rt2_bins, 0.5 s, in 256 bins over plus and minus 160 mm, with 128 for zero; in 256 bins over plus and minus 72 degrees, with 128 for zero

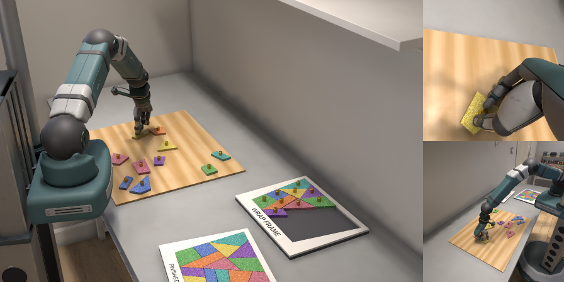R 224 626 25, -18 -28 -94, 39 86 -33, 4, tips 19 24 125, 20 45 118, 5 40 64. Base. Camera 302 -1335 985, 8 88 -46, 99 -11 -4

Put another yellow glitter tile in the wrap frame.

0 144 104 154 126 132 111 255 128 128 128 128 128 128 128 128 128 128 128 128
